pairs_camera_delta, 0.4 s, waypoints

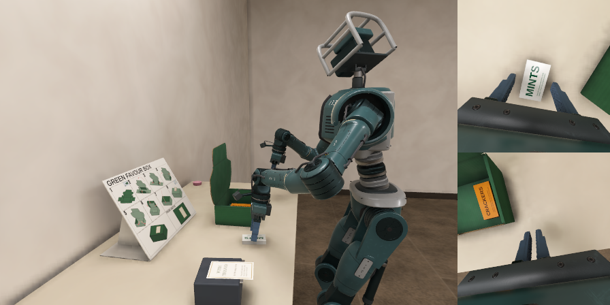R 215 113 1419, -24 95 22, 24 -16 96, 10. L 91 290 1016, -15 98 16, 5 -15 99, 72. Base. Camera 1266, -4 -99 -16

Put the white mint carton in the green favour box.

R: position x=+0 y=+0 z=+0 | L: position x=+0 y=+17 z=+2 rotation rx=+0.1 ry=-0.1 rz=+0.1 grip=-1 | base forward=+0 left=+0 turn_left=+0.0
